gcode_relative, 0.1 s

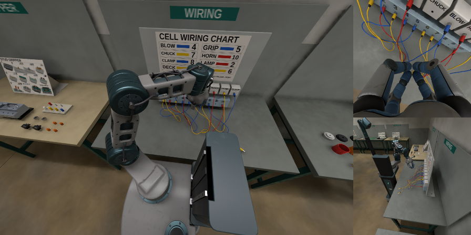R -103 -421 243, -2 -37 -93, -95 29 -9, 10, tips 0 -15 158, 15 0 157, 0 14 157, -14 0 158. Base. Head -83 52. Camera -51 88 735, 7 -62 -78, -99 -12 0

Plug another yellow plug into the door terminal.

G91 G1 X-9.3 Y10.4 Z-3.3 A3.1 B1.7 C7.4 S9.8
